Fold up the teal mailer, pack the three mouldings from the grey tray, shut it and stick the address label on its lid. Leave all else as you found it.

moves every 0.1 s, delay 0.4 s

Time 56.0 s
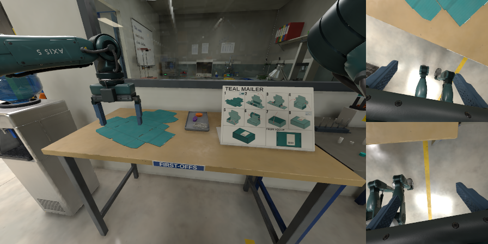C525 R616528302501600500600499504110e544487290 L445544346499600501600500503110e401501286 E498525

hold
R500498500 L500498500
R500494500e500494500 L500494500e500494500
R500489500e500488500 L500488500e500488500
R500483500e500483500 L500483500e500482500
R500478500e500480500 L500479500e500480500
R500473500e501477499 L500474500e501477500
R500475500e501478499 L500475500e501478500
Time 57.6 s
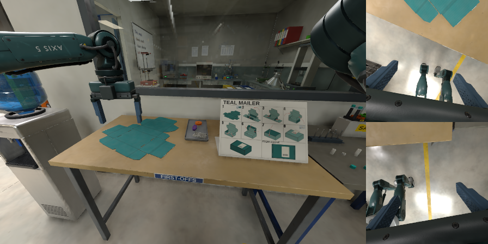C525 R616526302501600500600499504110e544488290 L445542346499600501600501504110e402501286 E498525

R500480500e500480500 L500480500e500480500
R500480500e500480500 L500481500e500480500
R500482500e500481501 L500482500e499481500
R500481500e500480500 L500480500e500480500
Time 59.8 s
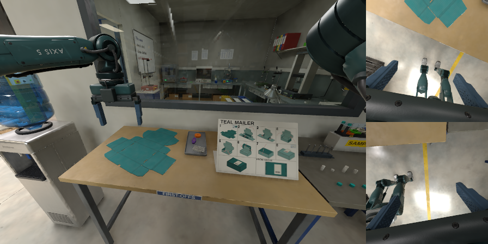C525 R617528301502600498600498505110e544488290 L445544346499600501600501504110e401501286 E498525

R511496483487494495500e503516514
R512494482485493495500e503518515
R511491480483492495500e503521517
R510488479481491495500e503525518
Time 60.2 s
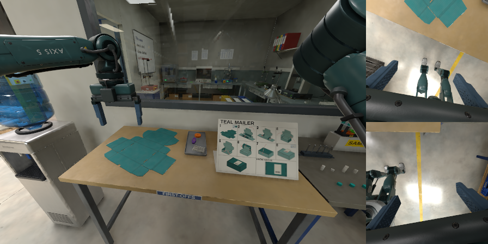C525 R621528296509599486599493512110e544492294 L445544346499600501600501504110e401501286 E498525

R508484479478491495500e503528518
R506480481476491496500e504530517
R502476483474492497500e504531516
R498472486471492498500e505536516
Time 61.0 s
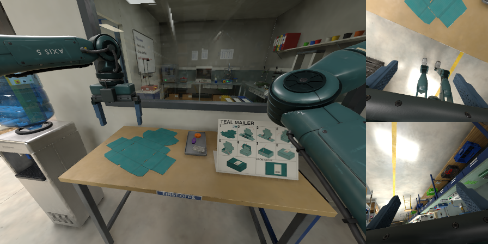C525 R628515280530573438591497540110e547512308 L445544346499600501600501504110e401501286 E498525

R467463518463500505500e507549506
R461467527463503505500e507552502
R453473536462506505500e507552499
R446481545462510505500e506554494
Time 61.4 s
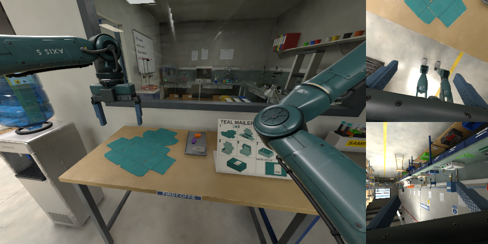C525 R621500279535535413588521543110e549529314 L445544346499600501600501504110e401500286 E498525

R438491552462513505500e507555490
R432503557463516503500e507555486
R428516556467519500500e510552482
R426524547472523495500e520547479
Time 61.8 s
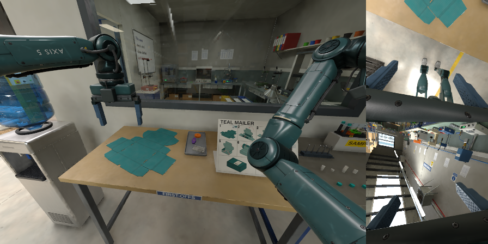C525 R600486295527479406587548514110e552557314 L445544346499600501600501503110e401501286 E498525

R427531536479525490500e530540477
R429540528485524486500e536533476
R428544520490522482500e537523478
R424544510497520476500e536510484
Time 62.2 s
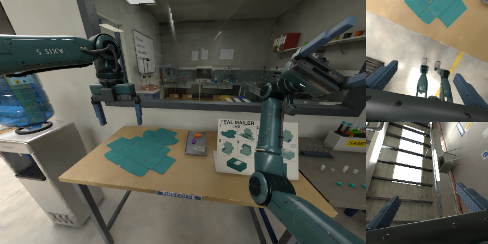C525 R573490316507439421584546472110e555574309 L445544346499600501600500504110e401501286 E498525

R425546501504517473500e534498490
R431554497508514472500e533492493
R441564495510512472500e531491493
R449568491513509472500e527488495
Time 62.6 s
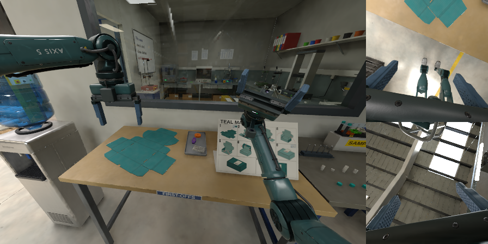C525 R541507326468428439576519438110e568589300 L445544346499600501600501504110e401501286 E498525

R452558482518504473500e519480504
R451545472524499473500e509470515
R455539470529496473500e503464519
R465540474531495474500e500461520
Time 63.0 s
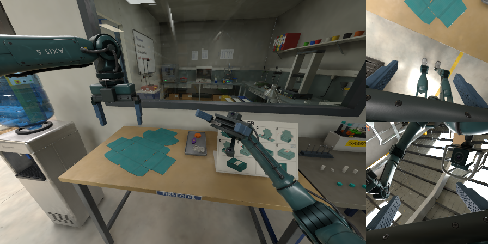C525 R513533325431456442565498424110e581587296 L445544346499600501600501503110e401500286 E498525

R477542480530495477500e500462517
R487542486529495478500e500462514
R495542492529494479500e501462511
R502540498528494481500e499465509
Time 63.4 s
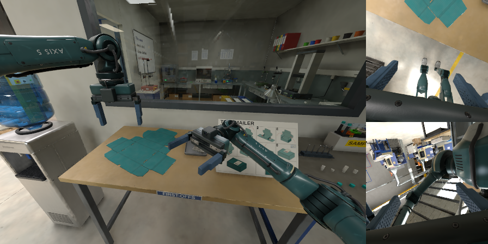C525 R493554313425508434566501425110e586577300 L445544346499600501600501504110e401501286 E498525

R508536504527494483500e500468506
R512533508525494484500e501468504
R516529510523494485500e502470502
R518524512521494487500e502472501
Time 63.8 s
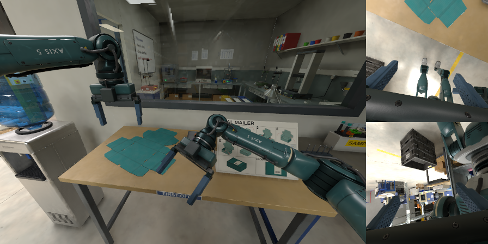C525 R488572308441557442574510434110e586561306 L445544346499600501600501504110e401500286 E498525

R519521514519494488500e500472500
R519517514517494488500e501474499
R519513514516494489500e499479499
R518510513514495491500e500481498
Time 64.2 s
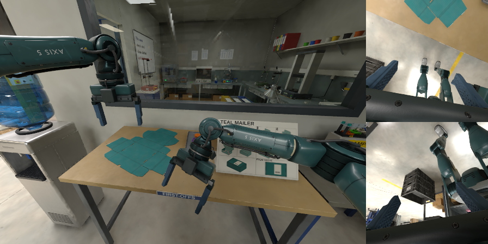C525 R493587311462585464583514446110e586549308 L445544346499600501600501503110e401501286 E498525

R517508512512496492500e502483497
R515506511510496493500e502485497
R513504510508496494500e500489498
R511502508507497495500e501491498
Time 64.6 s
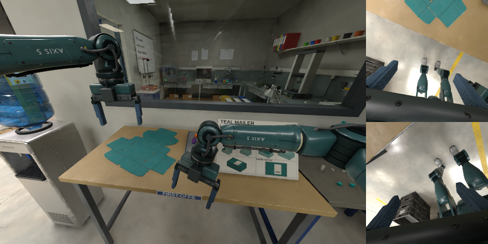C525 R502593318479597485589512457110e586538308 L445543346499600501600501503110e401500286 E498525

R509502506505498496500e499493499
R506501504503499497500e500495499
R503501502e501496499
R501501501501500500500e499500500
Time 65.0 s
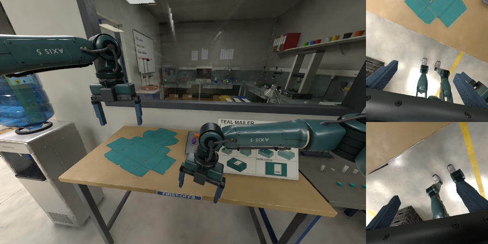C525 R508596322489599498593509464110e587531307 L445544346499600501600500504110e401501286 E498525

R500500500
hold
hold
hold
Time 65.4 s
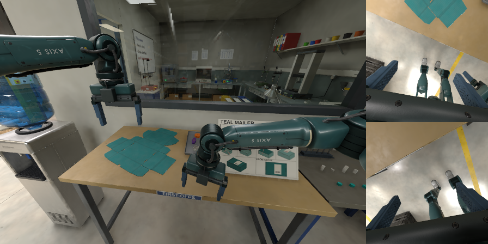C525 R510596324493600502594508466110e587529306 L445544346499600501600501504110e401501286 E498525

B502502499
B504506498
B507510497
B509513497
B512516495
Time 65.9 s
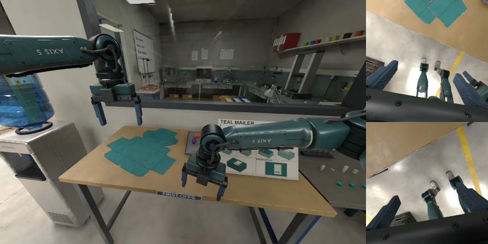C525 R510596324492600503594508466110e587529306 L445544346499600501600501504110e401501286 E498525

B514520494
B517523493
B519526493
B521529492
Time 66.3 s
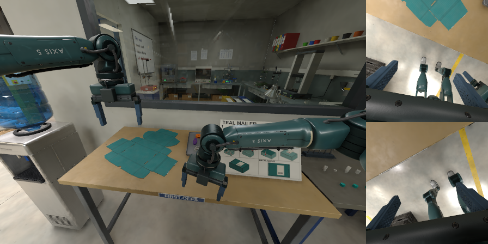C525 R510596324492600503593508466110e587529306 L445544346499600501600501504110e401500286 E498525

B523532491
B524533490
B525534489
B526536489
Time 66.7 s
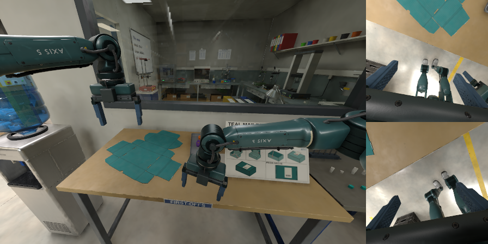C525 R510596324492600503593508466110e589529305 L445544346499600501600501504110e402500285 E498525

B527537489
B528538489
B528539488
B528539489
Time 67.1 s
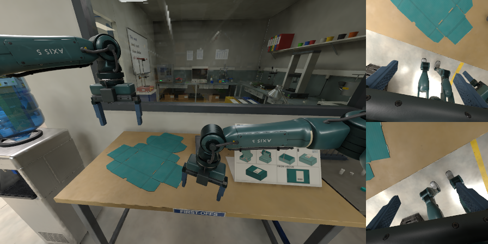C525 R510596324492600503594508466110e589529305 L445544346499600501600501504110e403501284 E498525

B528539489
B527537489
B526536489
B526535489
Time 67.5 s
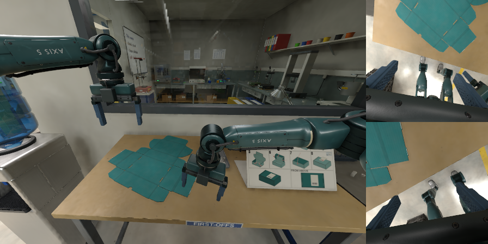C525 R510596324492600503594508466110e589529305 L445544346499600501600501504110e403500284 E498525

B525533490
B523531491
B520529492
B518526492
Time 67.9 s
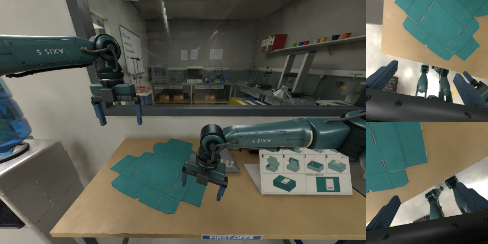C525 R510596324492600503594508466110e587529306 L445544346499600501600501504110e401501286 E498525

B517523493
B515520494
B512517495
B509513496
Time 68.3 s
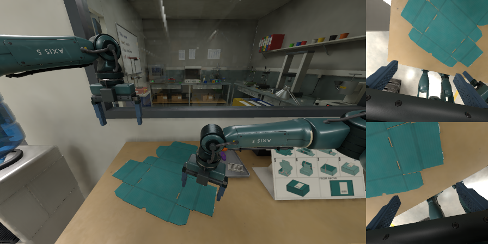C525 R510596324492600503594508466110e589529305 L445544346499600501600500504110e402500285 E498525

B506509497
B504505499
hold
hold
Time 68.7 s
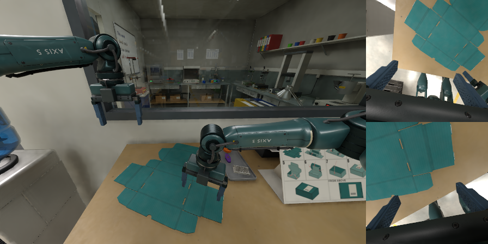C525 R510596324492600503594508466110e588529305 L445544346500600501600500504110e402500285 E498525

hold
hold
hold
E501503
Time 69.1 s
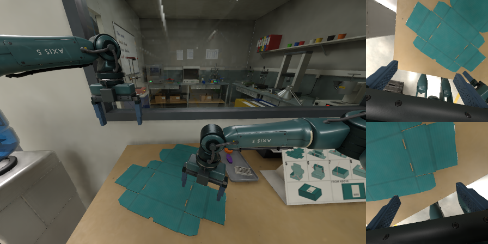C525 R510596324492600503594508466110e587529306 L445544346500600501600500504110e401500286 E498525

E504519
E510542
E513559
E513555
E508536
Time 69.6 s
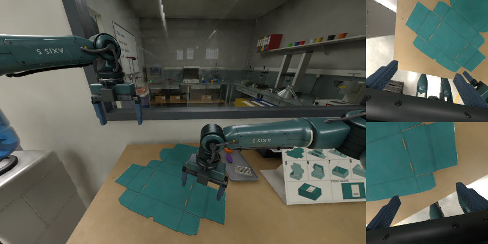C525 R510596324492600503593508465110e587529306 L445544346499600501600501503110e401500286 E498525

hold
hold
hold
hold
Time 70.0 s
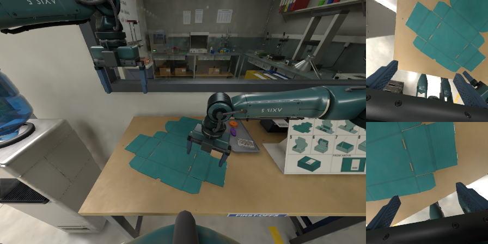C538 R515592325492600503592508461110e591525303 L451539350499600501600501498110e404496293 E501538

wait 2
R498500499500499500460 L495520502500504499460
R496500498500499500460 L491541504499508498460
R496500498500499500460 L488550505499510498460
R498500499500499500463 L488549505500510498462e485521503
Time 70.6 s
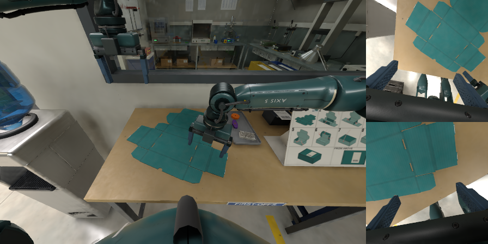C540 R515592325492600503591508460110e592524303 L452539351499600501600501498110e405496294 E502540

R500500500500500500500 L489548504500510498500e487520503
L489549504499510498500e489522504
L488549505499510498500e490523504
L488549505500510498500e491523504
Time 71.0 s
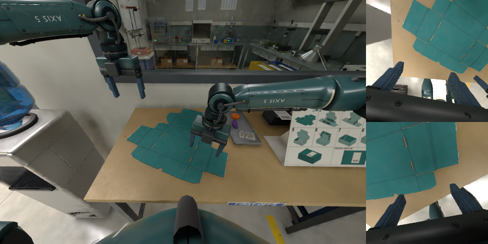C540 R514591324492600503592508461083e591524303 L448555353502600500599498486084e400503295 E502540

L489548504500510498500e493523505
L490545504500509498500e495521504
L493528503500505499500
hold
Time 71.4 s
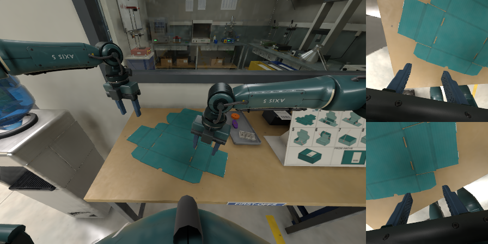C540 R514591324492600503592508461060e591524303 L443576355505600498596495471059e395512297 E502540

L500499500
hold
R500503499 L500503499
R498519497 L498519498
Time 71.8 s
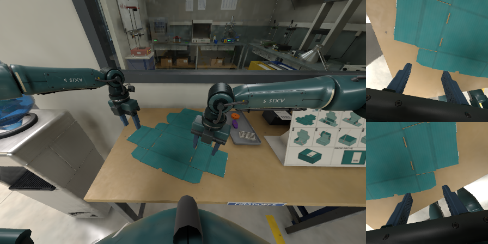C540 R514591324492600503592508461060e591524303 L440592356507600497592492461059e393520298 E502540

R497535495 L496536496
R495543494 L496544495
R495544493 L496544494
R496544493 L495544493500501500500e497524502
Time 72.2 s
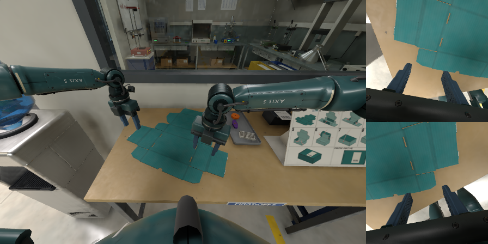C540 R514593324492600503592508461060e591525303 L440593356507600497592493461059e392520299 E502540

R496542494500501500500 L495542494e497525501
R497536495 L496536496e500519502
R498527497 L498527498
R500520498 L500520499
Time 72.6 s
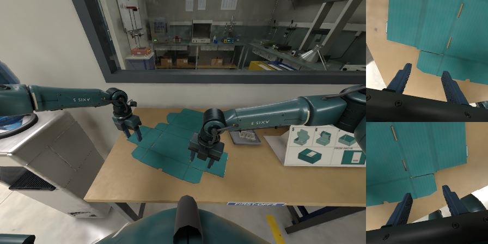C540 R512611321492600503592508461060e588533306 L438611353507600497592492461059e391528300 E502540

R500515499 L500515499
R500508500 L500507500
L499502500
hold
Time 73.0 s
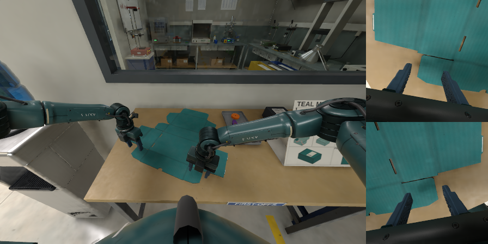C540 R511626320492600503591508460060e585542308 L437626352507600497591492460059e391536301 E502540

L500500500
R500500500
R500503500e498498501 L500503500
R500505500 L500505500
L500504500
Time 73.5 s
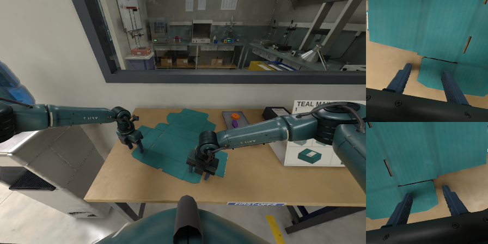C540 R511629319492600503591508460060e584544308 L437629352507600497591492460059e392539301 E502540

hold
R500503500500500500500
hold
R499503501
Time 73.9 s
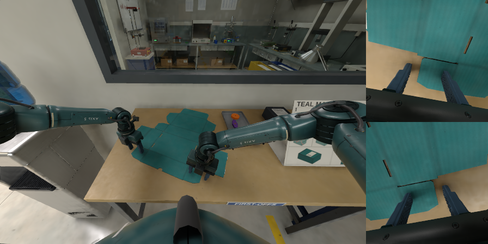C540 R511629320493600503591508460060e584544308 L437629352507600497591492460059e392539302 E502540

R496502502 L504502499
R493502504 L507501497
R490501505 L510501496
R489500505 L509500496
R492500503 L507500497
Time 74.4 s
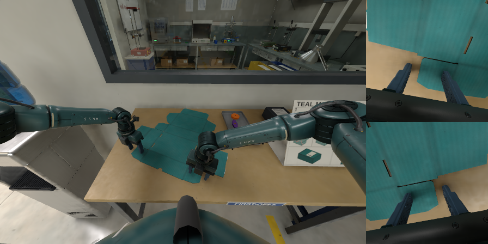C540 R511629320493600503591507460060e583544308 L437629352507600497592493460059e392539302 E502540

hold
hold
R497500502 L503500500
R496500502 L504500499
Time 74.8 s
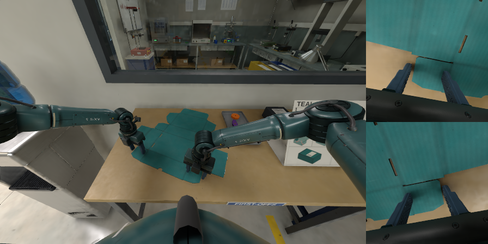C540 R508629321494600503591507460060e581544309 L440629350507600497592493460060e393539302 E502540

hold
hold
R500500500501498501500 L506500495500499499500
R505499498501497502500 L508500490500497499500
R510499496501495502500 L512500483499495499500
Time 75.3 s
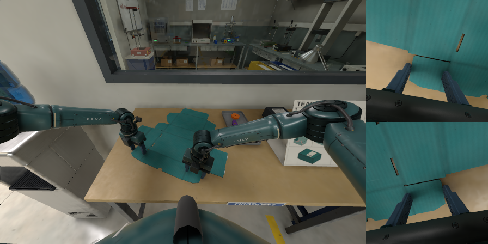C540 R508629321494600503591507460061e580544310 L440629350506600497592493460061e393539302 E502540

R514499495500494501500 L515500477499494499500
R517500493500492501500 L517500473500493499500
R519499492501491502500 L518500470500491499500
R519499492501491502500 L520500469499491498500
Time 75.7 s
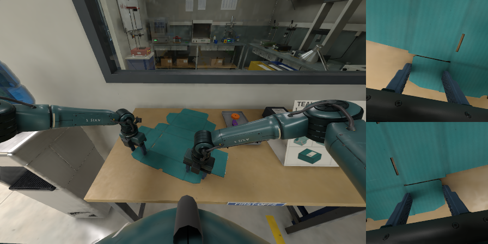C540 R509629320494600503592507462061e581544309 L441629348506600498592494462061e393538302 E502540

R519500492500491501500 L520500469499491498500e499496499
R518500492500491501500 L520500469500491498500e502496501
R519500492500491501500 L521500469500491499500
R519500491500491501500 L522500469499491499500
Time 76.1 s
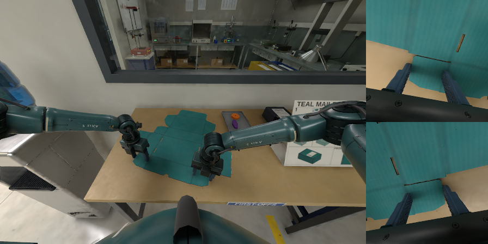C540 R517629318493600502596507473061e589543306 L446629338506600499596494472061e391537300 E502540

R517500491500492501500 L522500470499492498500
R514500492500492501500 L520500473500492498500
R511500494500493501500 L518500477500493498500
R506499496 L513500486
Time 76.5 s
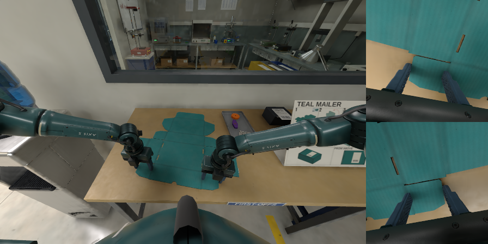C540 R526629314493600501599507485061e597541301 L453629325506600500599494485061e391535300 E502540

hold
hold
hold
R503499500500499502500 L498499499
